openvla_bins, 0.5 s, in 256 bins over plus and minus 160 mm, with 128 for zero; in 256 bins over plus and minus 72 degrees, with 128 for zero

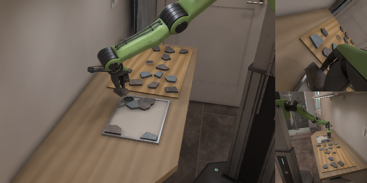R -67 -7 1263, 20 85 49, 14 -52 84, 28, tips 15 17 124, 15 75 126, 6 45 63, -10 43 56. Base. Camera 732, 1 -85 -53

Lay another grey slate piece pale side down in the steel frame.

128 128 129 128 128 128 32 128 128 128 128 128 128 128 128 128 128 128 128 128 128 146
